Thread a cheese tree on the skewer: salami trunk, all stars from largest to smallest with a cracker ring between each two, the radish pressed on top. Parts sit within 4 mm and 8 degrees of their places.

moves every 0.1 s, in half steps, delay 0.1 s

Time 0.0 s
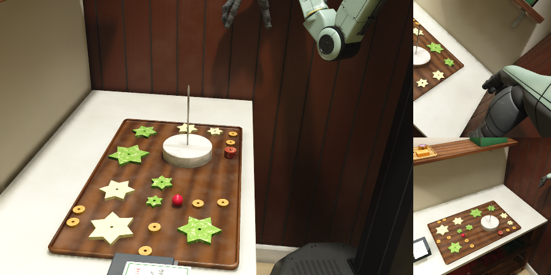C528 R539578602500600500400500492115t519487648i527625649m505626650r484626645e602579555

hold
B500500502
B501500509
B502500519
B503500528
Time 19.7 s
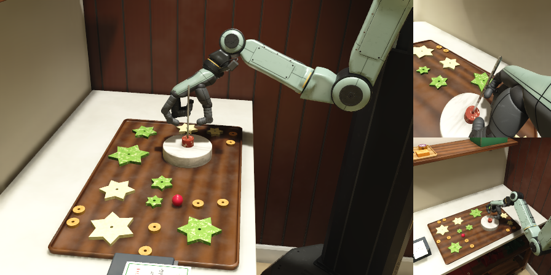C528 R494631515502596471400500492029t522523629i522589631m508552587r487548578e602597511

hold
hold
Ri504495503
Ri503495503
Ri503495503
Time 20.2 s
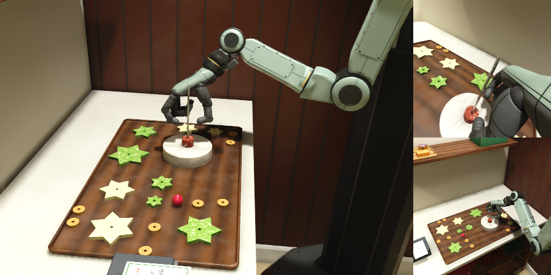C528 R494631515502596471400500492028t522523629i524587633m508552589r487548579e602597511

Ri502495502
Ri502495502
Ri501497502
Ri501499502
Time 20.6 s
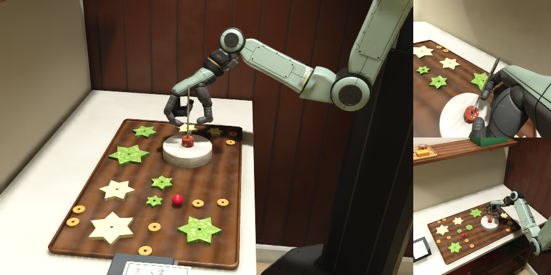C528 R495631515502596471400500492025t522523629i527582635m508552589r487548579e602597511

Ri500501502
Ri500502502
Ri500503502
Ri500503502
Ri500502502
R499498502500498500500i500502502
R491496511501492503500i500502502
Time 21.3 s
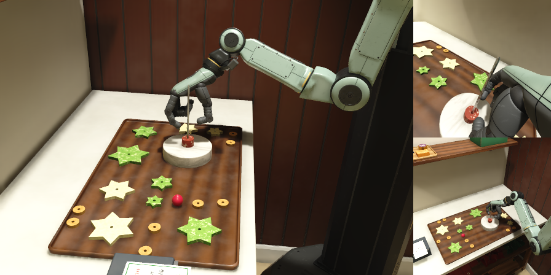C528 R495631515502596471400500492026t522523629i527585641m508552589r487548579e602597511

R478496521500484504500i500503502
R453504523499474508500i500503502
R430514520500470511500i500503502
R419522511500470511500i500503502
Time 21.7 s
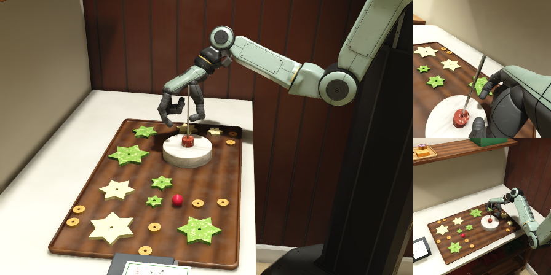C528 R485632519502596471404494474028t522523629i527589644m508552589r487548579e590594517

R419524502500472511500i500503502
R427526492500474511500i500503502
R437526484498478510500i500503502
R446528479499480508500i500503501
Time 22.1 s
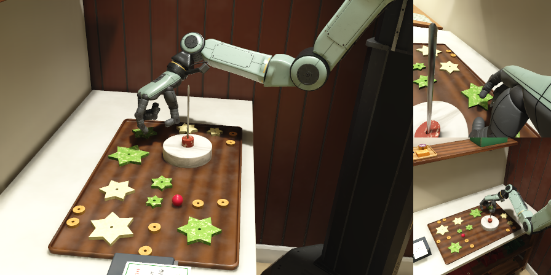C528 R470637519502596471411489457030t522523629i527593646m508552589r487548580e576588522

R450530479499482508500i500504501
R457532473497482507500i500504501
R465534470497482507500
R475530472498488506500i500503501
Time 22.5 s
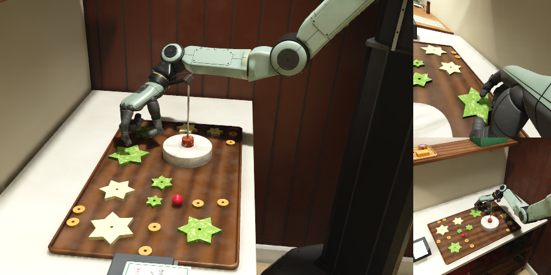C528 R460643513502595469419483444033t522523629i527597648m508552589r487548580e562580525

R486518481498494504500i500503501
R495508491500496504500
Ri500503501
R500500500500500500500i500503501
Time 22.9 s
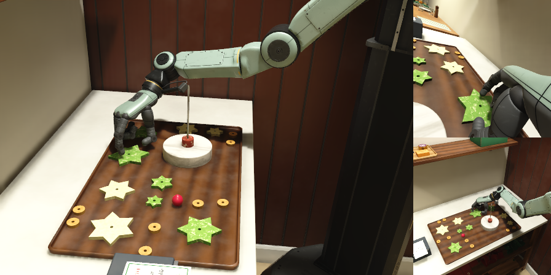C528 R457647510500595468423480440035t522523629i527601649m508552589r487548580e555574525

Ri500503501
Ri500503501
Ri500503501
R498502499i500504500
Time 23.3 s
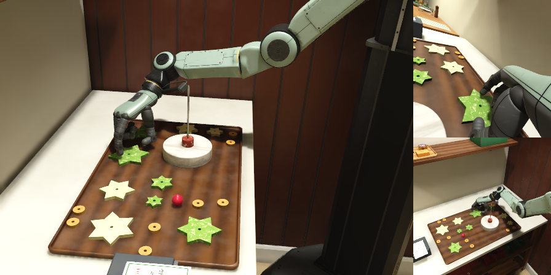C528 R457647510501595468422480440037t522523629i527605650m508552589r487548580e555574525

R496502498i500504500
R496502498i500504500
R499508497
R499516497i500503500
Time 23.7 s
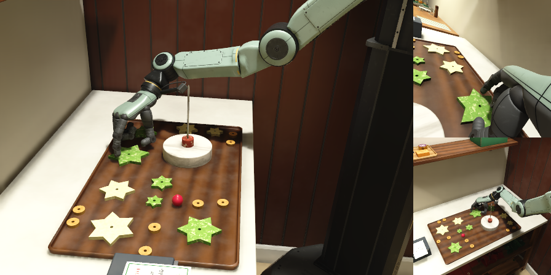C528 R456648510501595468422480440039t522523629i527610650m508552589r487548580e554573525

R498520499i500503500
R497518501
R500514500
Ri499499501
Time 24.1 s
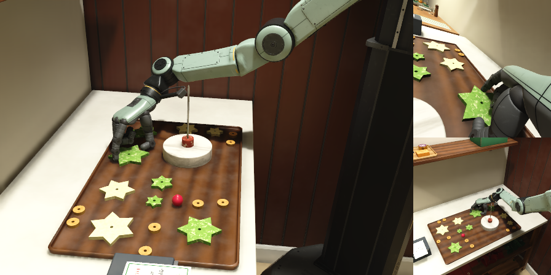C528 R456652510501595468422480440041t522523629i527615650m508552589r487548580e551571526

Ri498497501
Ri498496501
Ri499499501
Ri501501500
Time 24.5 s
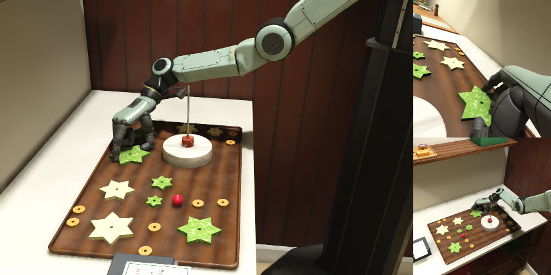C528 R456652510501595468422480440040t522523628i526613651m508552589r487548580e551570526

Ri502502500
Ri502494501
Ri502491501
Ri501493501
Ri500493500
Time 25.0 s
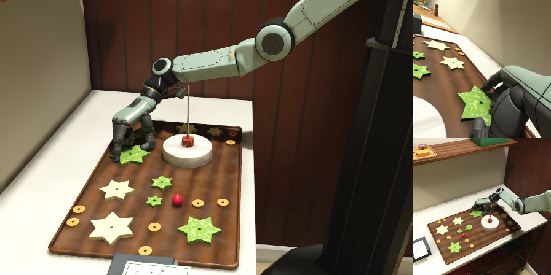C528 R456652510501595468422481440040t522523628i528612652m508552589r487548580e551570526

Ri499491500
hold
Ri499492501
hold
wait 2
